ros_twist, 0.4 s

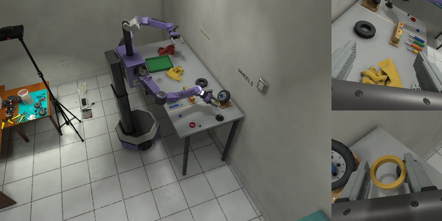R 562 -649 134, 67 -54 -52, -63 -77 -1, 55. L 582 96 294, 0 -93 -36, -97 -9 22, 94. Base. Camera -376 -1651 1523, 28 60 -75, 90 -43 -2

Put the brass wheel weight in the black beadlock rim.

right_twist: {linear: {x: 0.012, y: -0.123, z: -0.065}, angular: {x: 0.01, y: 0.01, z: -0.18}}
right_gripper: {position: 0.045}
left_twist: {linear: {x: 0.000, y: 0.000, z: 0.000}, angular: {x: 0.00, y: 0.00, z: 0.00}}
left_gripper: {position: 0.094}
cmd_vel: {linear: {x: 0.000, y: 0.000}, angular: {z: 0.000}}
